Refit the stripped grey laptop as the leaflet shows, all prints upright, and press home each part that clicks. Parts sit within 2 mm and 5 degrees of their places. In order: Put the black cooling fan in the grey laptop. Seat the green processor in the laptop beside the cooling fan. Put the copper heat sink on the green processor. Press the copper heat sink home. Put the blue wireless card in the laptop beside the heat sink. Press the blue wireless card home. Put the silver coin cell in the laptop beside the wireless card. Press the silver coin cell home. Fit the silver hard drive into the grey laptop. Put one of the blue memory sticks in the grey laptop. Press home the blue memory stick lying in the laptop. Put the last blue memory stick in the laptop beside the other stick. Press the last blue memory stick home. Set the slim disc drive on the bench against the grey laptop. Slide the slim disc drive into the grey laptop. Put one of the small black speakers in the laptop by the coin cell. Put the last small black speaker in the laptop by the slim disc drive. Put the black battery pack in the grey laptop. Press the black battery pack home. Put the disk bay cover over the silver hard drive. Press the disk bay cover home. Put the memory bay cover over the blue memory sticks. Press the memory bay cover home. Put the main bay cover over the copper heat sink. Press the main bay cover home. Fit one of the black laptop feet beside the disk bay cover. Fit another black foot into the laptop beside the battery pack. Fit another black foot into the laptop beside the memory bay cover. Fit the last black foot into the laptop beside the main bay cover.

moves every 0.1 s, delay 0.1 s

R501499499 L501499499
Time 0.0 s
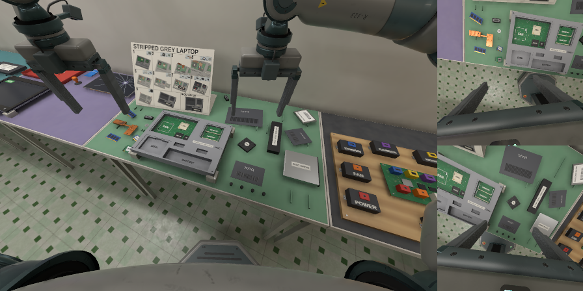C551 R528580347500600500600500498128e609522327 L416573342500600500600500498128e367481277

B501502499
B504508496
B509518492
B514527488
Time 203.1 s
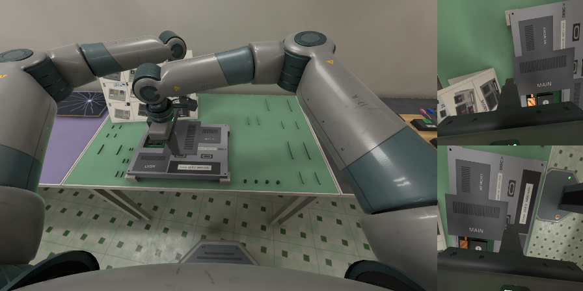C551 R461616335500600500497500400000e545539341 L463616389500600500497500400000e396546336

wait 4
R502499500
L502499499
hold
hold
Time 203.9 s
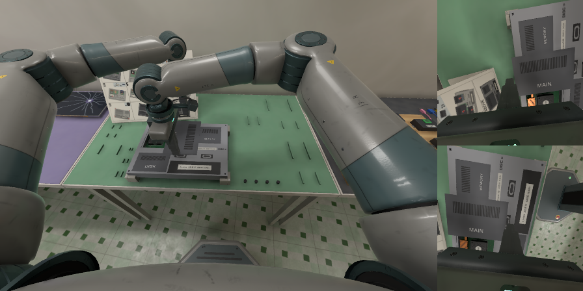C551 R461616335500600500497500400000e546539341 L463616389500600500497500400000e396546336

hold
R502508498500499500500 L500508499
R503517498 L500516499500499500500
R504521498 L500521499
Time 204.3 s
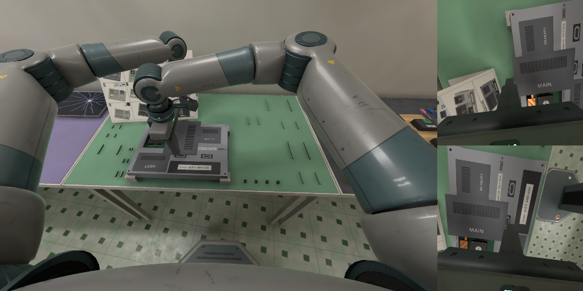C551 R461616335500600500497500400000e546539341 L463616389500600500497500400000e396546336

R503519499500499500500 L500519499
R503511498 L500512499500499500500
hold
hold
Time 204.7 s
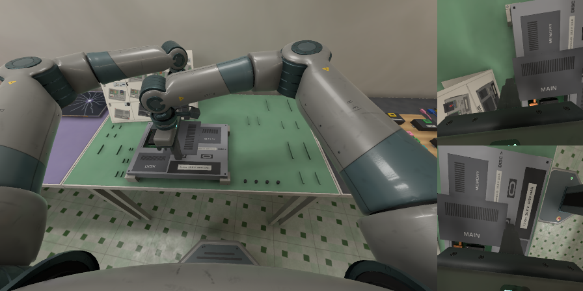C551 R462623335500600500498500400000e546544342 L463623389500600500498500400000e396550336

hold
hold
R500499503 L501499497
R500499505 L501499495
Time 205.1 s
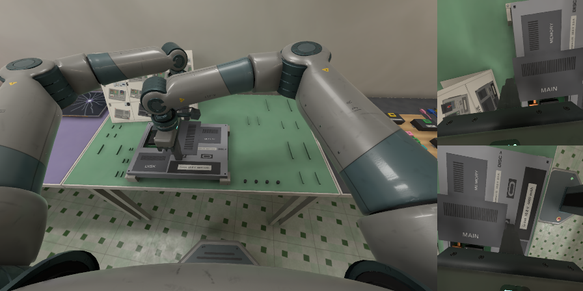C551 R462623335500600500498500400000e546544342 L463623389500600500499500400000e396550336

R501499507 L501498493
R501499506 L501498493
hold
hold
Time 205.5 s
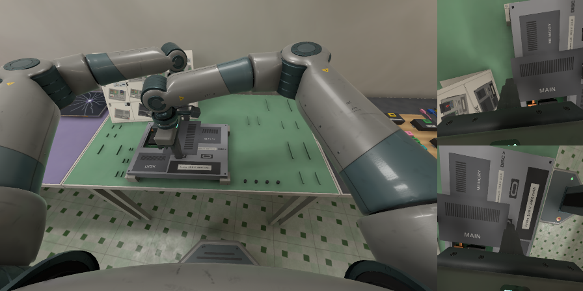C551 R462623336500600499498499400000e546544342 L463623388500600501499501400000e395550336

L501500495
hold
hold
R498490504502500500500 L497490495
R496482504502497500500 L491482495498498500500
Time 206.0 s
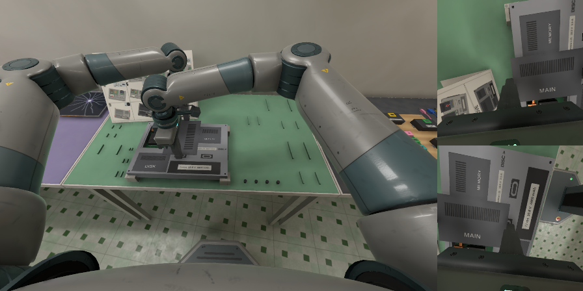C551 R462623337500600498499498400000e546544342 L463623388500600501499501400000e395550336

R501480505502489500500e496490499 L483480495498490500500e489489494
R510485505502480500500e509491500 L476487493498480500500e483492493
R517491508502474500500 L471493492498473500500e479496489
R519494510502471501500 L470496490498471500500e478499488
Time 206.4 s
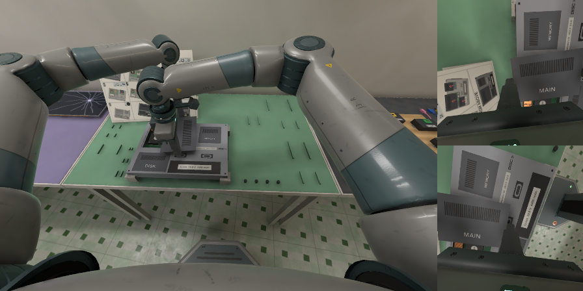C551 R463618337501600499513498401000e546541342 L457618388501600501513501401000e391547334

R518496512502470501500 L470497488498470500500e476500486
R516496514501470501500 L470498486498470500500e476500485
R514495516501470501500 L471497484498470499500
R512496518502470501500 L471498482498470499500
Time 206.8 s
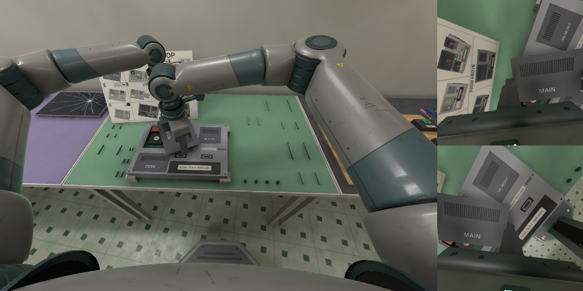C551 R468618339501600498542498409000e552541342 L447617386500600502542502409000e383546329

R510497520502470501500 L473498480498470499500
R507497521502470501500 L474498479498471499500
R505497522501470501500 L476499477498471499500
R503497523501470501500 L478499476498471499500
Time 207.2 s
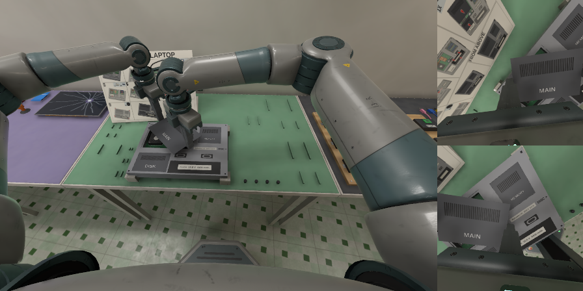C551 R473617345502600498574498432000e556542343 L435617380500600502574501432000e374546323

R501497524501470502500 L480499475498470499500e478501481
R499498525502470502500 L482499474498470498500e479499480
R497498525502470502500 L485499473498470498500
R495500525501470502500 L487501473499471498500
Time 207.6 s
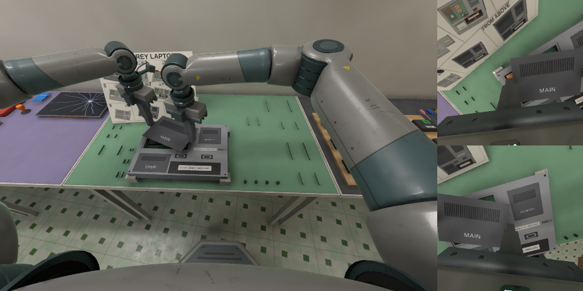C551 R474617353502600499592497461000e557543343 L427617373500600501592501462000e366546316

R493500525501471502500 L490502474499472499500
R491504522501474502500 L493505476499474498500
R491510515501482502500 L497510483499482498500
R492514507 L500513491
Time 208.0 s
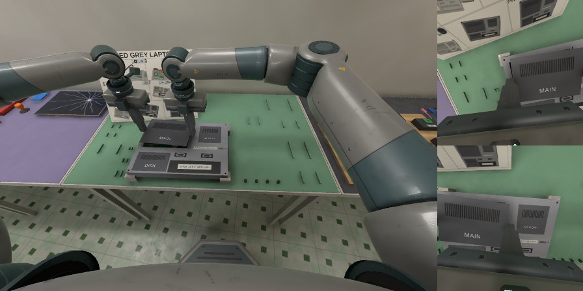C551 R473617361502600499600498492000e555544343 L422618365500600501600500493000e359546309

R494511501 L502511496
hold
hold
hold
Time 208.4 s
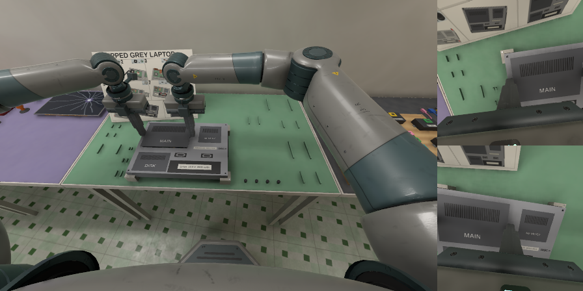C551 R472621363502600499600498497000e553546343 L421621364500600500600500498000e358548307

hold
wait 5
R497499498501500502500 L505498499500501499500
R497500498 L505500499
R497502498 L505501499
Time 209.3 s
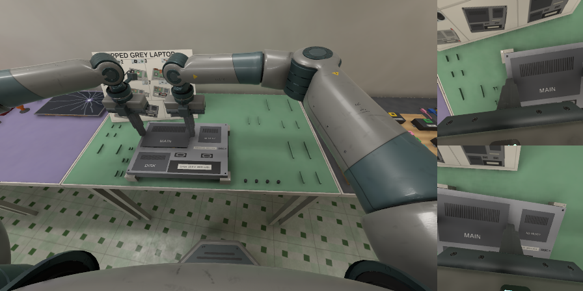C551 R472621363502600500600498497000e553547343 L421621364500600500600500498000e358548307

hold
L505500499
R496499498
hold
hold
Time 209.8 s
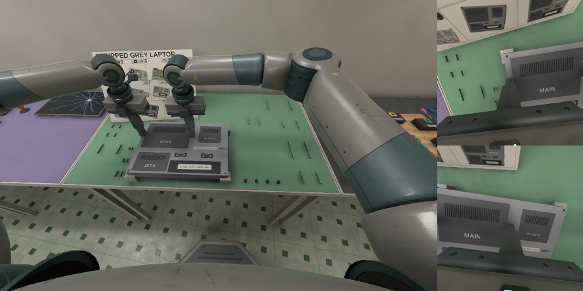C551 R472622363502600500600498497000e554547343 L421622364500600500600500498000e358548307

R501498498 L501498500
R505498498 L497498500
R506495498 L497495500
R504493499 L498493499
R499491499 L502491499
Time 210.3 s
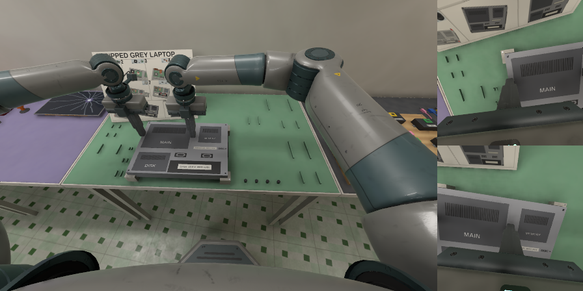C551 R473622362501600500600499497000e555547343 L420622364501600500600499497000e357548306

R494491499 L507491498
R485495499 L517495498
R478501499 L524500497500500501500
R480508499 L521507498
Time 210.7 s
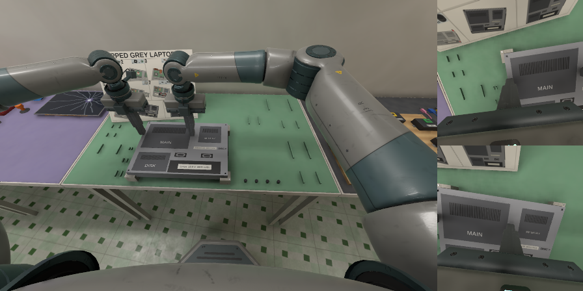C551 R471620362501600500600499497000e554546343 L422620364501600500600499497000e358547307

R489512499 L512511499
R497511499 L505511499
R500508499 L502508499
R501508498500500501500 L501508499
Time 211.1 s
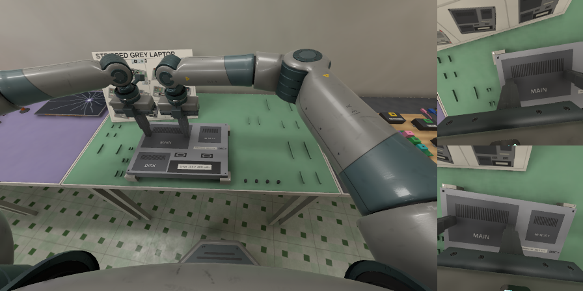C551 R466623362501600500600499497000e548548342 L427622364500600500600500497000e361549310

R501510498 L501509498
hold
hold
R501507498 L501506498
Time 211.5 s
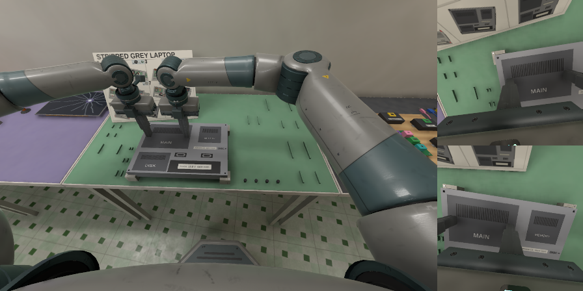C551 R466623363500600501600500497000e548548343 L427623365500600501600500497000e361549312

R501503498 L501502498
R501498498 L501497498
R501493498 L501492498
R501487498 L501486498
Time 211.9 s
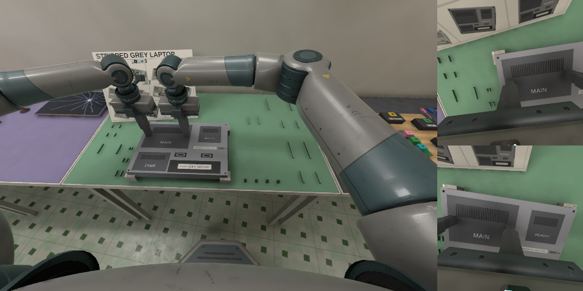C551 R466622363500600500600500497000e549548343 L427622364500600500600500497000e361549311

R501481498 L501480499e499489499
R501484498 L502484498
L501491499
hold
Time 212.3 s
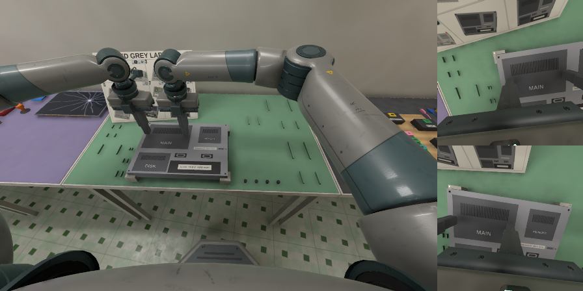C551 R466618362500600500600500497000e549546343 L427618364500600500600500497000e361547310

hold
hold
hold
R514497496500500500540 L512498493500500500522
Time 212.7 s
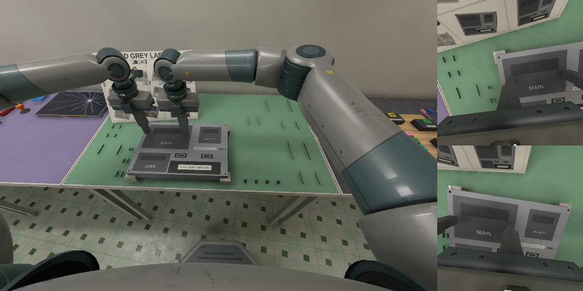C551 R466619362500600500600500497000e549546342 L427618364500600500600500497000e361547310

R528496494 L525498487
R549495490500501500500 L543499479
R564494487 L557499473
R574493484500502500500 L566499468e532499530
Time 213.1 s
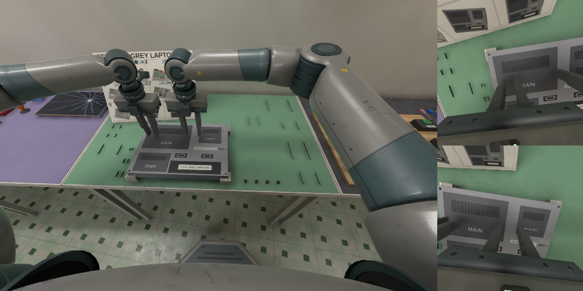C551 R476618360500600500600500497040e557545343 L436618359500600500600500497022e363547313

R578493483 L569498466e538497533
R579493482 L569498465e543496534
R579493482499501500500 L569498465e549496535
R579493483 L570499465
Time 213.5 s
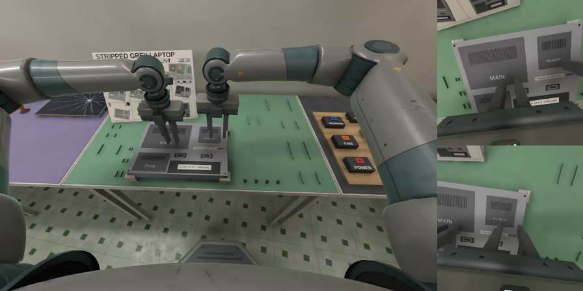C551 R502615355500600501600500495040e582542340 L458617349500600500600500497022e375545324

R580492483499502499500 L571499465
R580493483e571496467 L571499465
R579493482e570497462 L570499465
R578493482500501500500e569497456 L569499465
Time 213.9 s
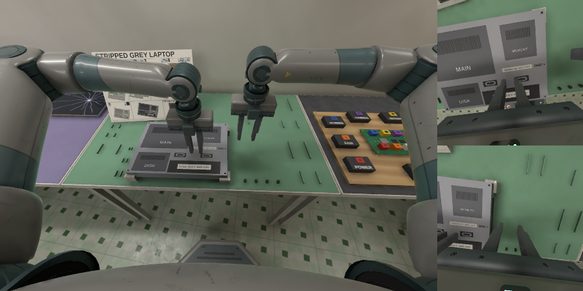C551 R528612350500600501600500494040e607541331 L482617337500600500600500497022e395544336

R578493482 L569499465
R578493483500502499500 L568500466
R578493483499502499500 L565500467
R578492483 L557501471
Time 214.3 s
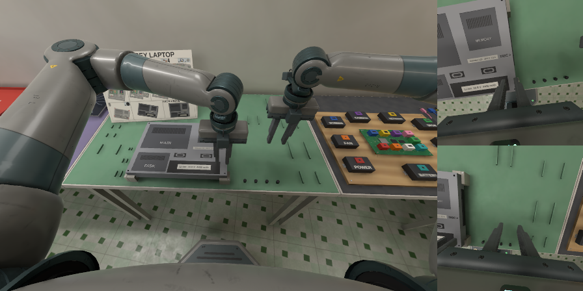C551 R554611345499600501600501492040e631541315 L505617326500600500600500497022e420544344

R577492483e551504437 L548502475
R577492483500501499500e545501435 L535504482
R577493483 L523505487
R577493483500502499500 L511505493
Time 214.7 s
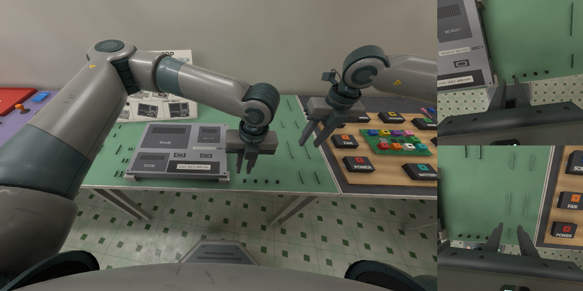C551 R581608340499600500600501491040e649542294 L521618319500600500600500497022e440544346

R576493483 L504504497
R576493483
R573493484500501499500
R566493485
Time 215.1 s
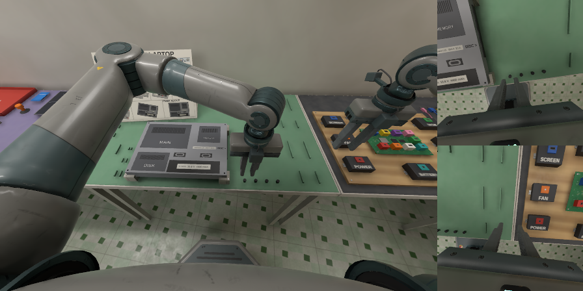C551 R607606334499600501599501489040e660544271 L523619318500600500600500497022e443545346

R556494488500501499500 L499500499
R542495491
R529496494500501499500
R515498496
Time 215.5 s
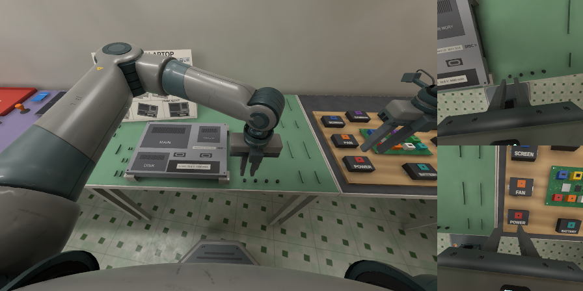C551 R625604331499600501599501489040e664547256 L523619318500600500600500497022e443546346

hold
R501499499
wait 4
R497498499 L498499499
hold
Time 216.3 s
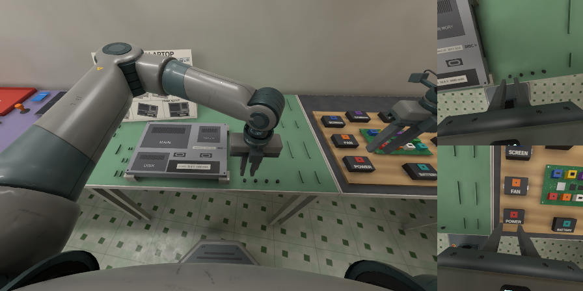C551 R628604330500600500599500488040e665547254 L523619318500600500600500497022e443546346

hold
hold
hold
L499509499
L499519499
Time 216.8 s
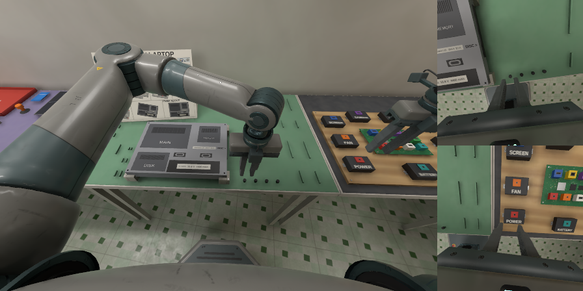C551 R628604330500600500599500488040e665547254 L523619318500600500600500497022e443546346

L499528499
L499531500e502517500
Re500497502 L499526499e502515501
L499520499
